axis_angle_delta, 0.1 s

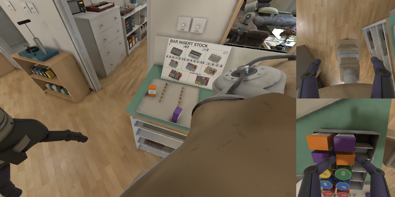R -129 -671 91, 15 -4 -99, -12 99 -6, 47, tips 0 -32 146, 0 32 147. L 282 24 310, 0 0 -100, 0 -100 0, 126, tips 0 75 146, 0 -74 147. Base. Head -50 48. Camera 68 -64 611, 43 -51 -74, -77 -64 0

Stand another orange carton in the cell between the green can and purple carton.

right position: 0.2 -0.3 2.1; rotation: 0.00 0.02 1.00 1.2; gripper: 4.6; thumb: 0.0 0.1 0.0; index: 0.0 -0.1 0.0
left position: 0.0 0.0 0.0
